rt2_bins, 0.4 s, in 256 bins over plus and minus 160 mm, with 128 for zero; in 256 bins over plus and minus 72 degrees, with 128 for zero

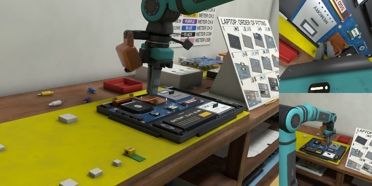R 613 -160 855, 0 0 -100, -73 69 0, 11. Camera 317 675 1086, 36 -90 -27, -91 -39 10

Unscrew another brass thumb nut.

0 127 128 128 128 128 213 255
